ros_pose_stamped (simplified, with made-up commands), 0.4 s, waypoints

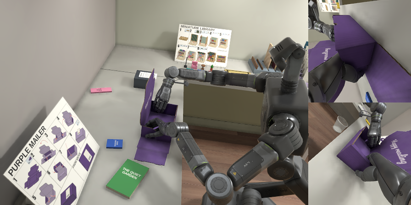R 620 -84 802, 19 12 -97, -15 98 9, 4, tips 18 46 123, 20 64 124, 4 65 124, -13 65 122, -27 66 109. L 620 150 803, 76 14 -63, -13 99 6, 0, tips 14 -36 123, 21 -49 125, 4 -49 123, -13 -48 121, -28 -49 109. Base. Camera 367 1104 1658, 20 -81 -56, -95 -30 9
right_pose: {position: {x: 0.6205, y: -0.0841, z: 0.8021}, orientation: {x: -0.071, y: 0.991, z: 0.055, w: 0.100}}
right_gripper: {position: 0.0038}
right_thumb: {thumb_x: 0.0185, thumb_y: 0.0458, thumb_z: 0.1231}
right_index: {index_x: 0.0204, index_y: 0.0644, index_z: 0.1243}
right_middle: {middle_x: 0.0039, middle_y: 0.0650, middle_z: 0.1239}
right_ring: {ring_x: -0.0125, ring_y: 0.0646, ring_z: 0.1215}
right_little: {little_x: -0.0274, little_y: 0.0656, little_z: 0.1091}
left_pose: {position: {x: 0.6203, y: 0.1500, z: 0.8033}, orientation: {x: -0.047, y: 0.902, z: 0.055, w: 0.426}}
left_gripper: {position: 0.0000}
left_thumb: {thumb_x: 0.0144, thumb_y: -0.0364, thumb_z: 0.1234}
left_index: {index_x: 0.0208, index_y: -0.0489, index_z: 0.1250}
left_middle: {middle_x: 0.0036, middle_y: -0.0486, middle_z: 0.1233}
left_ring: {ring_x: -0.0127, ring_y: -0.0483, ring_z: 0.1213}
left_little: {little_x: -0.0279, little_y: -0.0489, little_z: 0.1092}
base: {forward: 0.0000, left: 0.0000, turn_left: 0.000}

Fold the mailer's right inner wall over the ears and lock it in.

right_pose: {position: {x: 0.6210, y: -0.0814, z: 0.8033}, orientation: {x: -0.061, y: 0.971, z: 0.032, w: 0.230}}
right_gripper: {position: 0.0000}
right_thumb: {thumb_x: 0.0209, thumb_y: 0.0657, thumb_z: 0.1141}
right_index: {index_x: 0.0207, index_y: 0.0563, index_z: 0.1222}
right_middle: {middle_x: 0.0039, middle_y: 0.0619, middle_z: 0.1229}
right_ring: {ring_x: -0.0120, ring_y: 0.0614, ring_z: 0.1205}
right_little: {little_x: -0.0272, little_y: 0.0644, little_z: 0.1089}
left_pose: {position: {x: 0.6185, y: 0.1509, z: 0.7962}, orientation: {x: -0.046, y: 0.904, z: 0.056, w: 0.420}}
left_thumb: {thumb_x: 0.0181, thumb_y: -0.0586, thumb_z: 0.1143}
left_index: {index_x: 0.0189, index_y: -0.0311, index_z: 0.1160}
left_middle: {middle_x: 0.0049, middle_y: -0.0434, middle_z: 0.1207}
left_ring: {ring_x: -0.0125, ring_y: -0.0471, ring_z: 0.1208}
left_little: {little_x: -0.0279, little_y: -0.0495, little_z: 0.1092}
